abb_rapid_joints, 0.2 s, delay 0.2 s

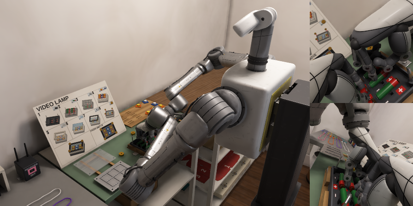R joints 69 50 -95 103 -151 -2 -125, 513 -7 37, 4 45 -89, 41 81 43, 0, tips 22 47 87, 19 51 134, 7 47 80, -11 43 71. L joints 28 27 -59 122 7 -91 66, 509 36 27, -3 -5 -100, -99 14 2, 1, tips 17 -38 134, 17 -63 135, 6 -47 80, -11 -43 71. Torso joints 796. Base. Camera -246 914 830, 56 -70 -45, -78 -63 1
T_ROB_R: MoveAbsJ [69.2,50.3,-95.3,102.9,-151.5,-1.5,-124.6], vmax, fine, tool0;
T_ROB_R: g_MoveTo 0.0;
T_ROB_R: Set_thumb [22.4,47.3,86.7];
T_ROB_R: Set_index [18.6,51.4,134.4];
T_ROB_R: Set_middle [6.7,47.3,80.2];
T_ROB_R: Set_ring [-11.1,43.2,71.3];
T_ROB_L: MoveAbsJ [28.1,26.6,-59.2,121.9,7.1,-90.6,66.1], vmax, fine, tool0;
T_ROB_L: g_MoveTo 0.6;
T_ROB_L: Set_thumb [16.6,-38.5,134.2];
T_ROB_L: Set_index [17.0,-63.3,135.3];
T_ROB_L: Set_middle [6.5,-47.3,80.4];
T_ROB_L: Set_ring [-10.8,-43.4,71.1];
Set_torso [796.0];
Set_base [0.0,0.0,0.0];

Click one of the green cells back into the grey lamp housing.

T_ROB_R: MoveAbsJ [68.7,48.9,-95.9,101.5,-151.8,-1.1,-124.6], vmax, fine, tool0;
T_ROB_R: Set_thumb [22.9,47.3,86.5];
T_ROB_R: Set_index [17.6,54.4,135.4];
T_ROB_R: Set_middle [6.5,46.6,80.9];
T_ROB_R: Set_ring [-11.2,43.2,71.2];
T_ROB_L: MoveAbsJ [27.6,26.7,-59.6,120.5,6.9,-89.2,65.9], vmax, fine, tool0;
T_ROB_L: g_MoveTo 0.0;
T_ROB_L: Set_thumb [25.1,-79.2,112.1];
T_ROB_L: Set_index [25.8,-24.6,112.1];
T_ROB_L: Set_middle [6.5,-47.4,76.4];
T_ROB_L: Set_ring [-10.8,-43.4,68.6];
Set_torso [793.7];
Set_base [0.0,0.1,0.0];
